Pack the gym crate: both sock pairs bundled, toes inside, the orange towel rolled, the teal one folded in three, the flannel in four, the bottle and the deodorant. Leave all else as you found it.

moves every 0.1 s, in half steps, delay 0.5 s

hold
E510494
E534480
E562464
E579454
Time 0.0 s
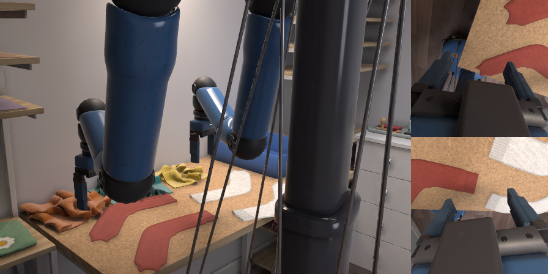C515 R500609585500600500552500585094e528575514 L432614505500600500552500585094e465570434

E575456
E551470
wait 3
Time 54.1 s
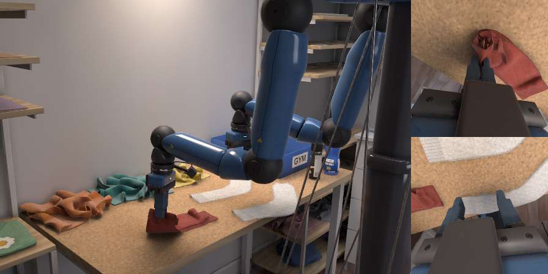C515 R531623602500600500582500557059e605584576 L469640539495599487532514594007e537585500

L514502521478520511500
L515504520480522512500
L515506517480520512500
L514506514481518513500
L513510516482518516500
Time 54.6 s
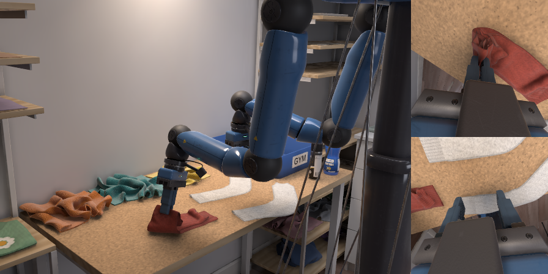C515 R531623602500600500582500557059e605584576 L473640544481593470546536581007e537585502

L513514516480520518500
L512518517482520519500
L512522517483518517500
L510520513487514513500
L506514508490510510500
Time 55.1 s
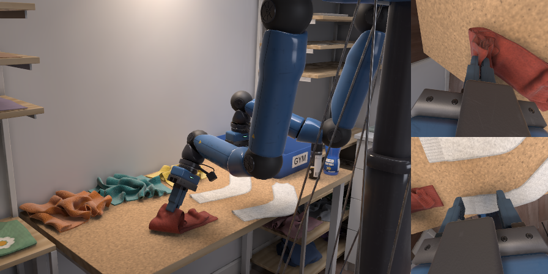C515 R531623602500600500582500557059e605584576 L476641549464583458554556563007e538585506

L505508504
L502502501
hold
hold
hold
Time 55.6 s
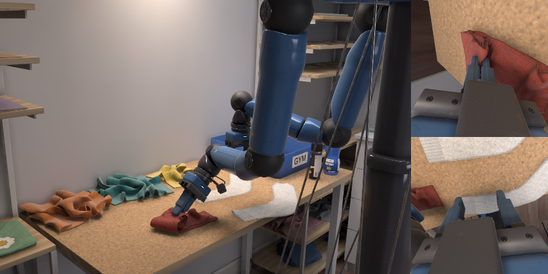C515 R531623602500600500582500557059e605584576 L479647553445569453553572545007e539584509

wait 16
L502502501499500502500
L503506503497500503500
L503506503
L503506503497500503500
L503504503
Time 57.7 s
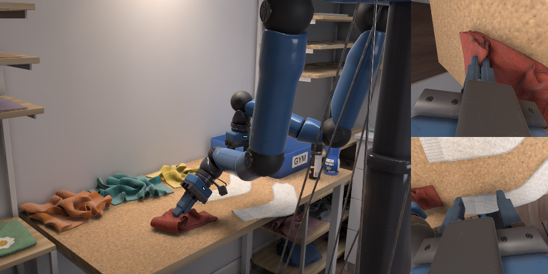C515 R531623602500600500582500557059e605584576 L480647554444568453552574543007e539584510

L503500503497502503504
L504498501
L504498501497500500519
L503496503
L502494504500500500500
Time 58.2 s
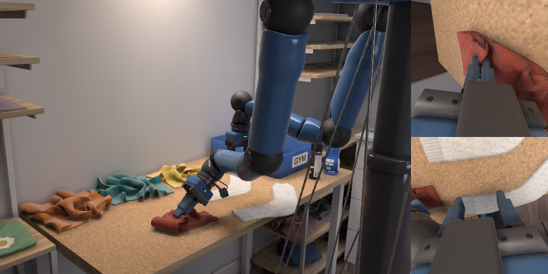C515 R531623602500600500582500557059e605584576 L480649554442566452550576542007e539584511

hold
hold
hold
hold
hold
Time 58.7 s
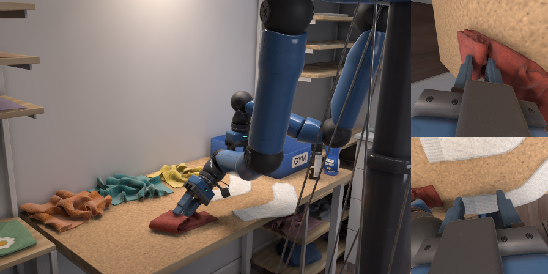C515 R531623602500600500582500557059e605584576 L481648555441564451550577541026e539584512

hold
R509500508 L503496503501500498500
R520500519 L505494504
R532500531 L509492505503500497500
R541500538 L512488507504500495503
R544500541 L511484509505500497500
R544498541 L511484509505500494505
R546500542 L514484509506500492500
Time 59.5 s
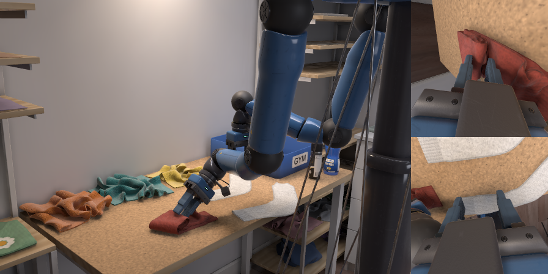C515 R533623604500600500582500557059e605584576 L481647556442565451550576541026e539584512

R544500544 L514482509508500491504
R541500541 L509480508509500489500
R539500537 L503478505511496486506
R535500533 L498478499517494483500
R532498531 L492478494520492478506
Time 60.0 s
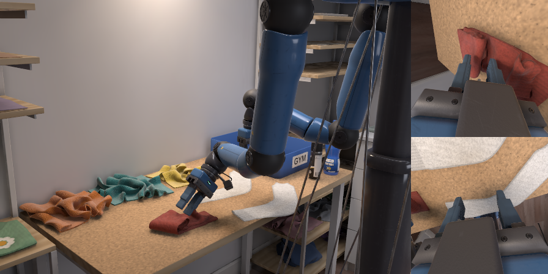C515 R544623614499600500582501557059e611585576 L484644558445570454554572544031e540584511

R528498528 L486480489522492476500
R525500526 L483482486522492476504
R522500523 L484490485520492478500
R522500520 L483496486520490478500
R520500519 L480500484522490479500
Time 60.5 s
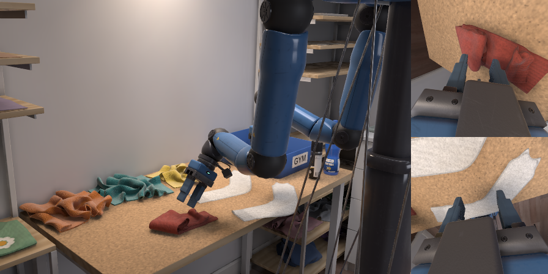C515 R555623625499600500582501557059e614585576 L486638559456582462561558554047e540585507

R519500518 L478502482524490481500
R517500517 L475504480524488481500
R517498517 L472504477522488482503
R516498515 L471504476522490482500
R513500513 L471504476522490482500
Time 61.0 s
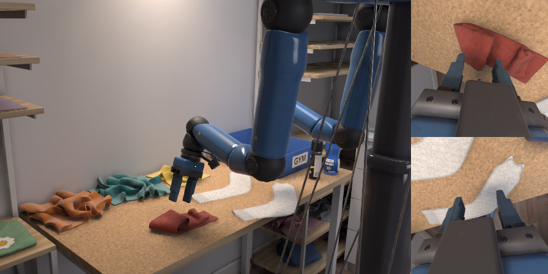C515 R561623631499600500582501557059e615585576 L481635555479595478566531569051e539585503

R510500510 L474504479518490484500
R505500507 L480502484512494489500
R503500503 L489500491507498495500
hold
hold
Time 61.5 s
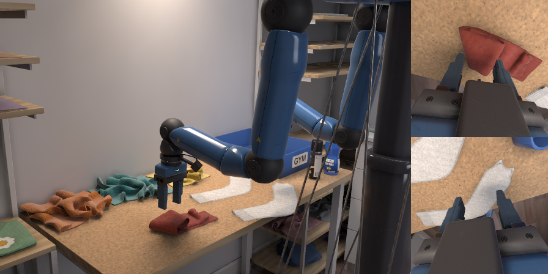C515 R566623636499600500582501557059e616585577 L474636549498600499561502579054e538585500

hold
L501508498503496497500
L501518496507490495497
L502526494511486493500
L504532495513484493500
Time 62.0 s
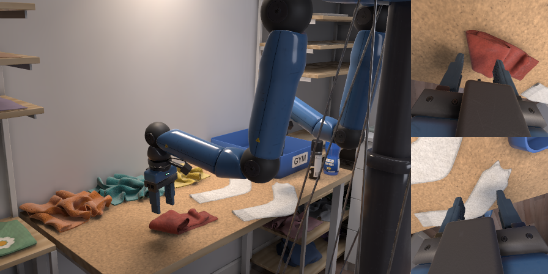C515 R567623637500600500582500557059e616585577 L470637546505600508558491581054e535585500

L503536497515482491500
L503538497515484491497
L501538498509490495500
L500536500
L500528500
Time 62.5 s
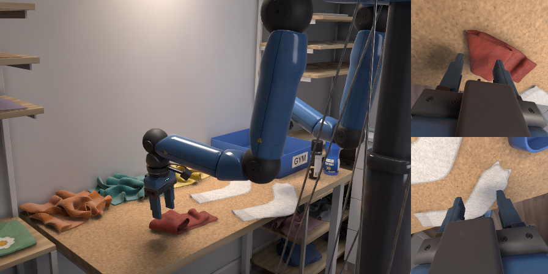C515 R567623637500600500582500557059e616585577 L471641546508599514551484585054e536585499

L500520500
L500510500
hold
hold
hold
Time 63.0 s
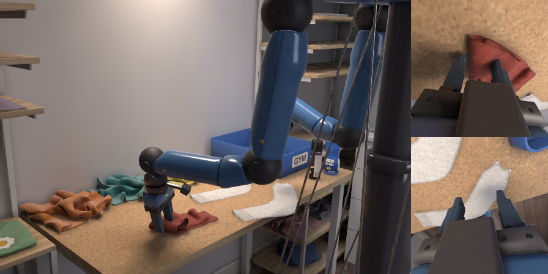C515 R567623637500600500582500557059e616585577 L471651545511597523542474587048e536585498

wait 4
L502502501505500497490
L502502504513498493484
L502500504516498493500
L502502507516500493477
L505504509518500491500
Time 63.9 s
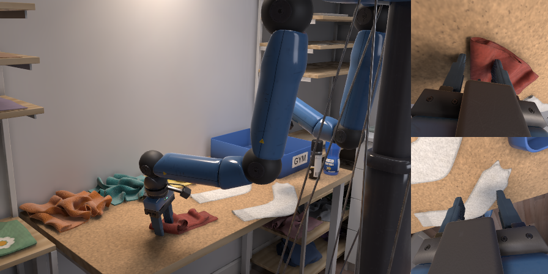C515 R567623637500600500582500557059e616585577 L471653545511597523542474587048e536585498

L504504508518500491490
L502502504516500493490
L502502504516500493490
L502502504512500494491
L503502503505500497492
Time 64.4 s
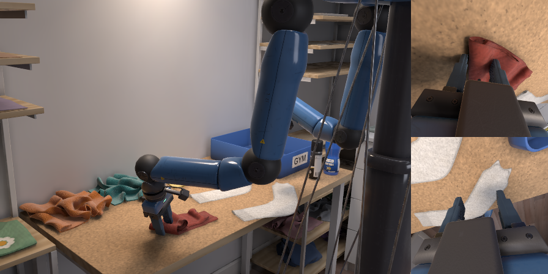C515 R567623637499600500582500557059e616585577 L471653546516593533539463584034e535585498

L504504501501500498494
L502504501501500498494
L503504500500500500494
L503504500
L503506500498500499495
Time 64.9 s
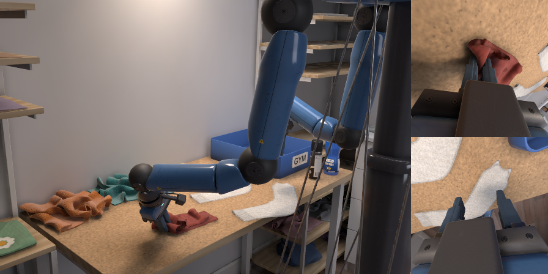C515 R567623637499600500582500557059e616585577 L472653547522586547536448577011e533585498

L503506500498502499495
L503504500498502499495
hold
hold
hold
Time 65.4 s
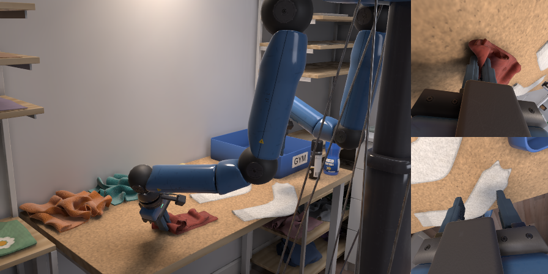C515 R567623637499600500582500557059e616585577 L472653547522585548536447577010e534585497

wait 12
L504496501493502502500
L506484502488504506500
L509474505481506510500
L509468508477508512500
L511468509476510514500
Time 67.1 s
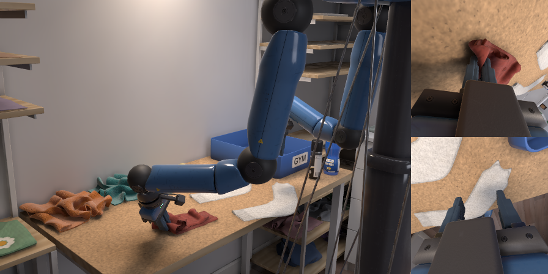C515 R567623637499600500582500557059e616585577 L472653548523585548536447576010e533585498

L512474510476512514500
L515478510479514514500
L514478511479514514500
L516480513477514515500
L517482514477514515500
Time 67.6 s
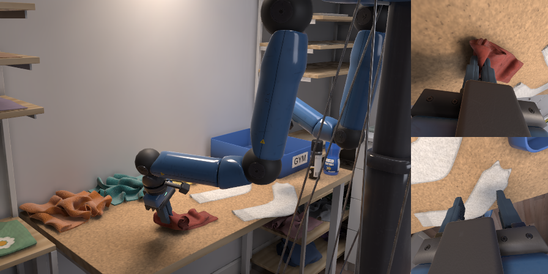C515 R567623637500600500582500557059e616585577 L473647549517593533544462581009e536585498

L519488515479514516500
L517490517479514516500
L517494517479514516500
L517496517480514518500
L519500515480514518500
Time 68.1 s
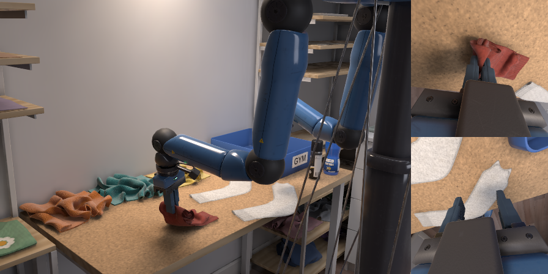C515 R567623637500600500582500557059e616585577 L478641552507599511558487581009e538585499

L521500515482516519500
L520500516484516520500
L521500515484514520500
L523500516482514519500
L523502516482514519500
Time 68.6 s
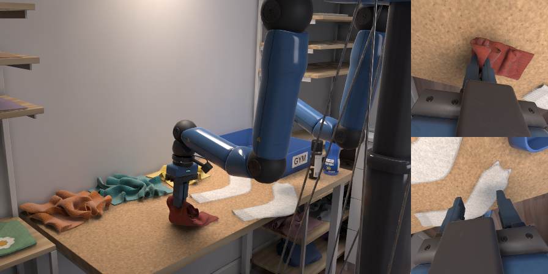C515 R567623637500600500582500557059e616585577 L482639556491599492568512572009e539585500

L521502515482514519500
L520502514484514520500
L519504515485514521500
L519508515487514523500
L520512514487514523500
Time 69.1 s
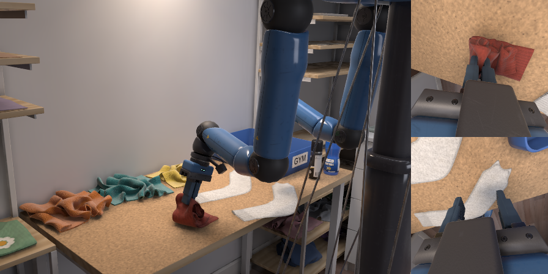C515 R567623637500600500582500557059e616585577 L488639561471593478572537559009e541585502

L520516514487512523500
L518520512487512523500
L518522512487512523500
L515518510489510520500
L511512506494508513500
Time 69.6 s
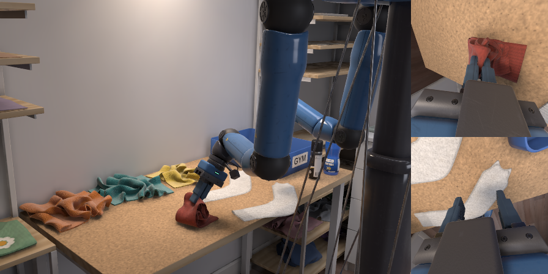C515 R567623637500600500582500557059e616585577 L494641565449581470569559542009e542585505

L506508502498504506500
L502502501
hold
hold
hold
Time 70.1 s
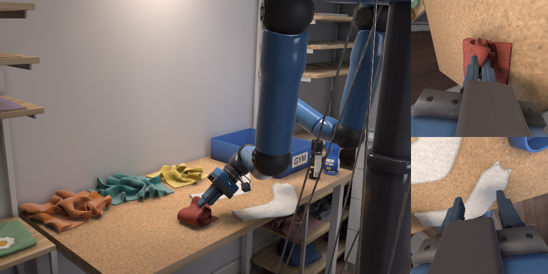C515 R567623637500600500582500557059e616585577 L498646568431565468559576528009e544584510

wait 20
L502500501499498502500
L503500505496496502500
L506502508496494502500
L508502509497492503500
L508502509497492503500
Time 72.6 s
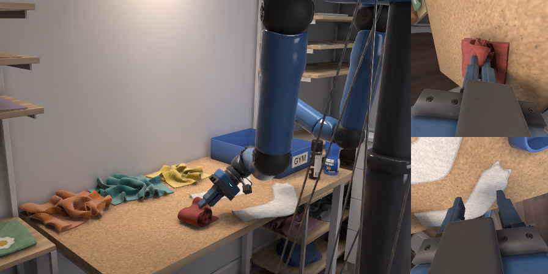C515 R567623637500600500582500557059e616585577 L499646568430564468558577527009e544584511

L509504508497492503500
L509506508497492503500
L508508506497494503500
L506506505497496503500
L505504504499496504500
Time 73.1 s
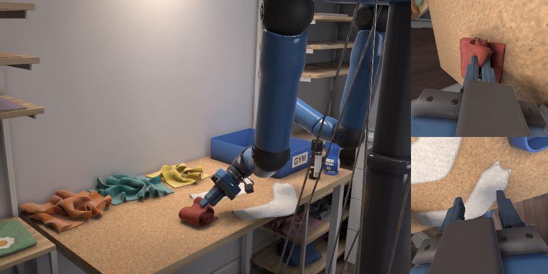C515 R567623637500600500582500557059e616585577 L500647570431562463555579529009e544583516

hold
hold
L500500500
hold
hold
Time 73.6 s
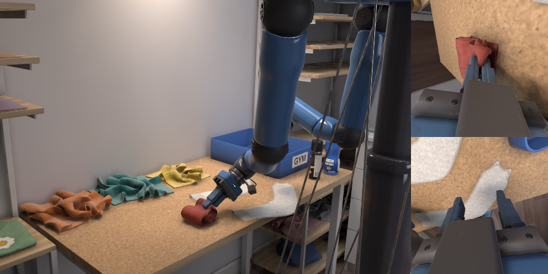C515 R567623637500600500582500557059e616585577 L502648572431559458551581530009e544581524

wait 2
L500498500500500500510
L502496501
L504496501
L504496501500500500516
L502496501
L502496501501500498500
hold
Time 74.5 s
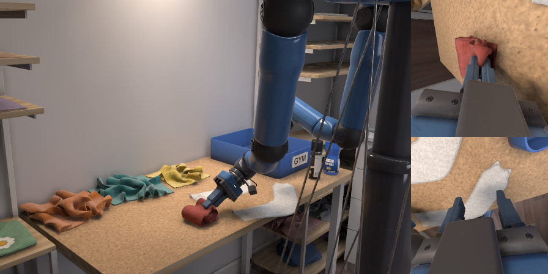C515 R567623637500600500582500557059e616585577 L502649572431559457550581530009e545580525

hold
hold
hold
L515490510501500498500
L527480517503500497506
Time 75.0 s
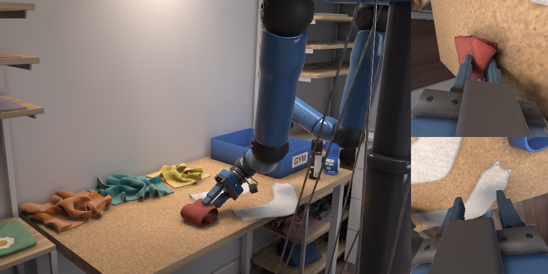C515 R567623637500600500582500557059e616585577 L503648572432559458551581531028e545581524

L524468515506498489500
L516462508512496482512
L507460504516494477500
L500462500515492476503
L489468494516492474500
L480474486519494474503
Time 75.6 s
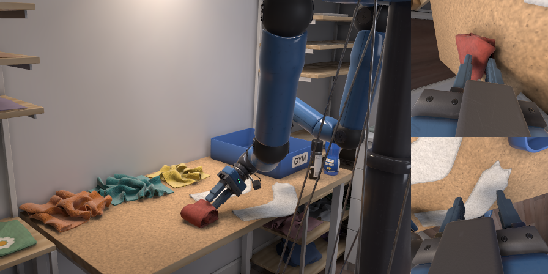C515 R567623637500600500582500557059e616585577 L507645575433561458552579532028e545580525

L462476474519494477500
L447478464519494477503
L439482455517494475500
L434484451517494475500
L435490453518494478500
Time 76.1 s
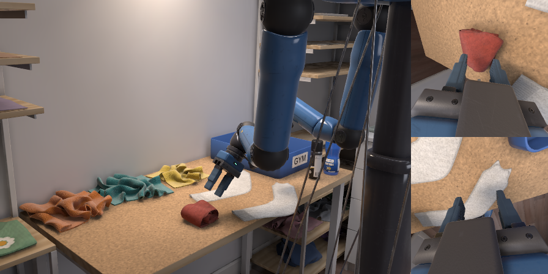C515 R567623637499600500582500557059e616585577 L507635575452581466566559546045e543583517

L440496456515494481500
L443500459513494484500
L444500457510494488500
L446502456508494491500
L446504456508496491500
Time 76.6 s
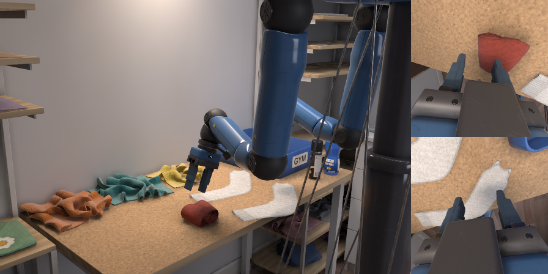C515 R567623637499600500582500557059e616585577 L492630564474595480574533559048e541585505

L446506456508496491500
L444506455509496492500
L444508455510494490500
L447510457509494489500
L457510465506496492500
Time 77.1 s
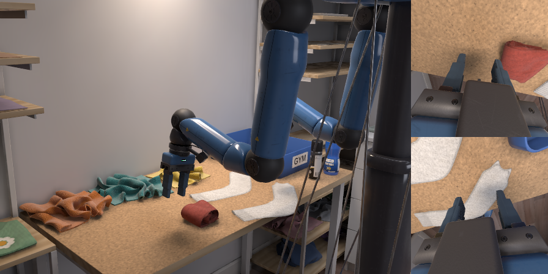C515 R567623637499600500582500557059e616585577 L476630552488599490574516565048e538585502

L470508473504498495500
L484504485
L495500496
hold
hold
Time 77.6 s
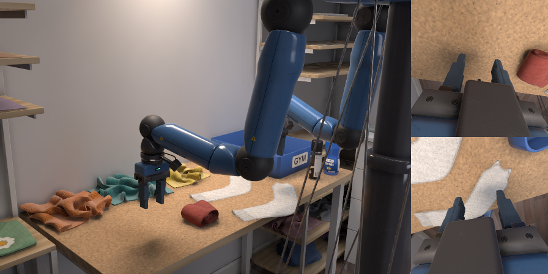C515 R567623637499600500582500557059e616585577 L461632540498600498572502570048e532584502

R487498487500498500504
R471500469500498500509
R455500453
R444502442500498500514
R439502435
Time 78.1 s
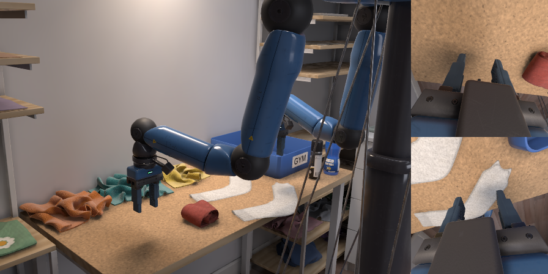C515 R567623637500600500582500557059e616585577 L458633537500600500571500570048e529584502

R439504435500498500505
R441504436
R441506436499498502505
R440506438499498502500
R440508438497498500505
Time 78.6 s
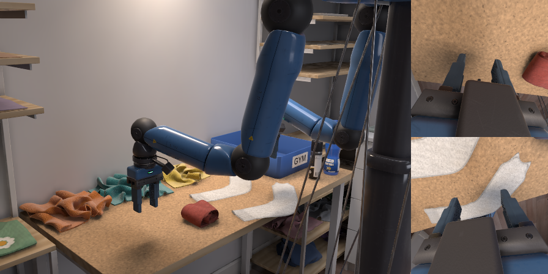C515 R556624626500600500581500558073e615585576 L458633537500600499571501570048e529584502

R441508436
R441508436500498500505
R442508438500496500500
R442510438
R441512436499498502500
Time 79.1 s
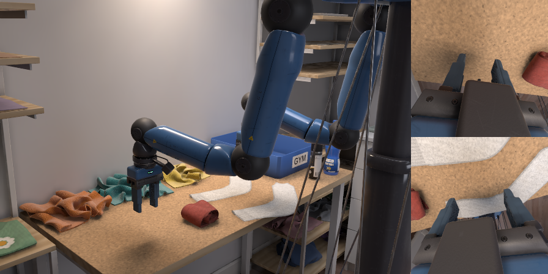C515 R540625608500600500581500559088e611585575 L458633537500600499571501570048e529584502

R441512436499498502500
R439516435499498502500
R439520432500496500500
R442526435
R446532440499498502500
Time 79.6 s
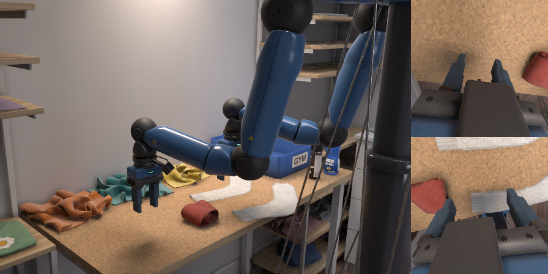C515 R524628591501600500579499561093e601583574 L458633537500600499571501570048e529584502

R454540449499498502500
R463546460
R475548474
R484542485
R495524493
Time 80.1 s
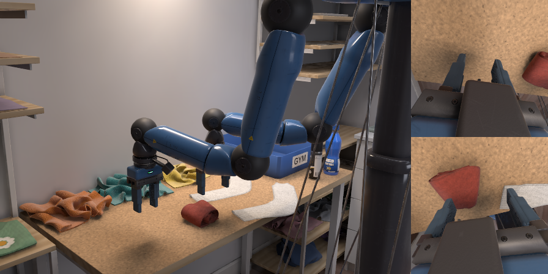C515 R507634573501600500578499563093e588579571 L458633537500600499571501570048e529584502

hold
hold
hold
R500500500
hold
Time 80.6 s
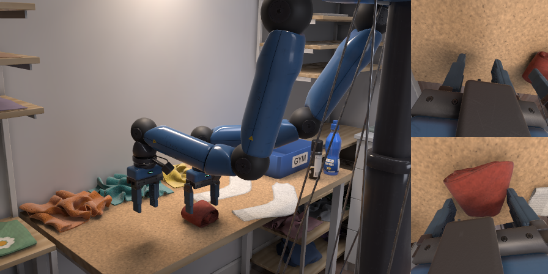C515 R499646565501600500577499564093e578574568 L458633537500600499571501570048e529584502

R502504504
R503508505
R505512507
R503514505499498502500
R498514499
R494514492
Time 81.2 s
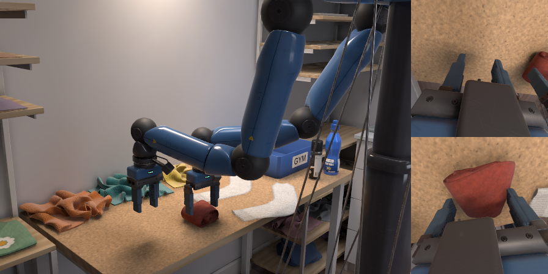C515 R499646565500600500577500564093e578574568 L458633537500600499571501570048e529584502

R491512492
R494514495
R497516497
R500518500
R500516500
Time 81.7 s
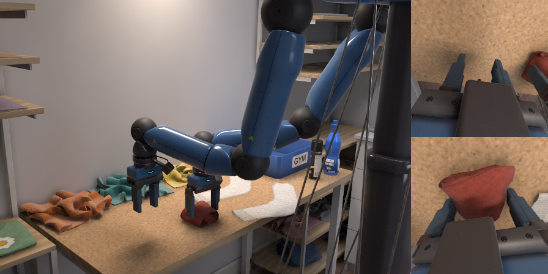C515 R500650565500600499577501564093e578574568 L458633537500600499571501570048e529584502

R500510500
R500506500
hold
R498506499
R498506499499500502500
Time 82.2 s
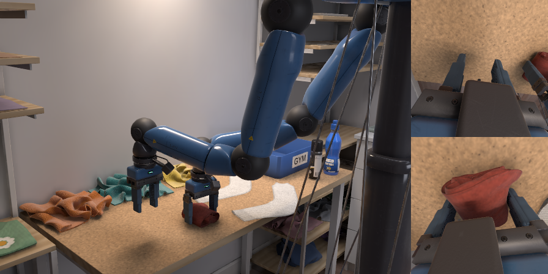C515 R499654565500600500577500564093e575573568 L458633537500600499571501570048e529584502

hold
hold
hold
R500506500499500502497
hold
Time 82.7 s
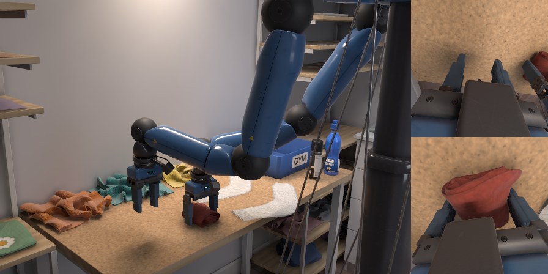C515 R499655565500600500577499564093e575572567 L458633537500600499571501570048e529584502

R500506497499498502496
hold
R498504499497500503497
hold
R498506499496500502497
hold
R500506497499498502497
hold
